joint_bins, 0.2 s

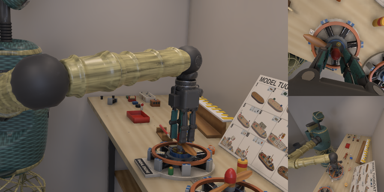R joints 138 70 52 113 -73 -91 -160, 625 -430 106, 0 0 -100, 31 -95 0, 37. Torso joints 393. Camera 287 -1454 457, 20 96 -21, 98 -20 4

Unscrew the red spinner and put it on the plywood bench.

131 128 124 128 129 129 166 84 128
